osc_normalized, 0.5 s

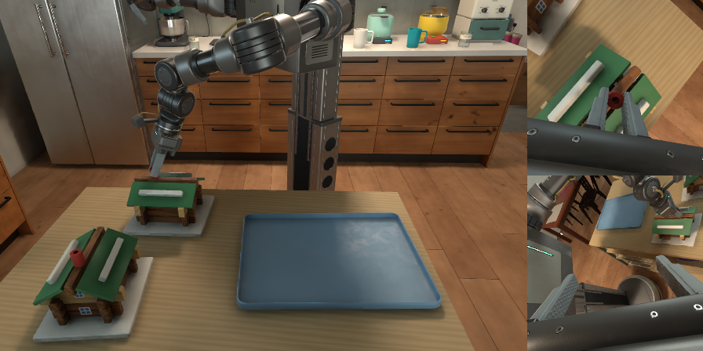R 419 -160 521, -15 79 -59, 92 -11 -38, 110. L 626 154 155, 42 -9 -90, -21 -98 0, 19. Base. Camera 877 1036 639, -50 -70 -51, -81 58 -2

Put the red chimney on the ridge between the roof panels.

[0.000, 0.000, 0.000, 0.000, 0.000, 0.000, -1.00, -0.004, 0.003, 0.029, 0.000, 0.000, 0.000, 0.28, 0.000, 0.000, 0.000]
